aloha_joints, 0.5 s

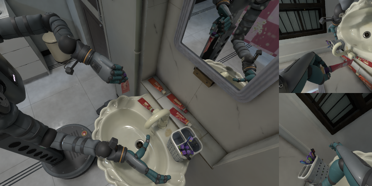R joints 5 2 45 97 -3 -20 85, 454 -525 933, 97 -15 -18, -15 -99 0, 96, tips 15 -36 107, 21 129 108, 4 130 109, -12 129 106, -30 121 88. L joints 85 -2 -79 93 -142 56 165, 474 -222 1096, 82 -12 -55, 15 99 0, 6, tips 15 -32 124, 15 -62 125, 7 -44 65, -10 -41 58, -22 -41 53. Torso joints 747. Camera 301 -571 1554, 33 45 -83, 83 -55 3
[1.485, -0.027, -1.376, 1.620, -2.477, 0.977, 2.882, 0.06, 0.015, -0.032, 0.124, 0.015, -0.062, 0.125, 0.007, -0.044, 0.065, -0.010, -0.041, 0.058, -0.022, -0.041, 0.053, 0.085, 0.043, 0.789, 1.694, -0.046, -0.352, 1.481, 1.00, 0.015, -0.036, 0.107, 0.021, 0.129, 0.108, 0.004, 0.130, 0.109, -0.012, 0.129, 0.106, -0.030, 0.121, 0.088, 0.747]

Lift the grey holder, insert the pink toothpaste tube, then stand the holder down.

[1.485, -0.027, -1.376, 1.620, -2.477, 0.977, 2.882, 0.00, 0.015, -0.039, 0.122, 0.016, -0.056, 0.124, 0.007, -0.044, 0.065, -0.010, -0.041, 0.058, -0.021, -0.041, 0.053, 0.245, 0.062, 0.808, 1.380, -0.116, -0.162, 1.449, 1.00, 0.015, -0.029, 0.113, 0.021, 0.121, 0.115, 0.004, 0.121, 0.116, -0.012, 0.122, 0.112, -0.028, 0.118, 0.091, 0.747]
